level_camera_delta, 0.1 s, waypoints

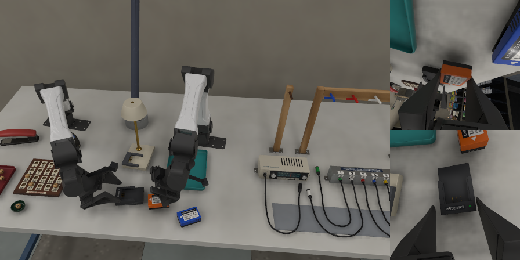R -254 936 766, 56 82 8, 12 2 -99, 75. L -91 932 733, -58 82 -4, 12 4 -99, 47. Camera 975, 1 65 76, 100 -1 0

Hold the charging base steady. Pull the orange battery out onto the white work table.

R483444488494501497500 L502519491499500499490
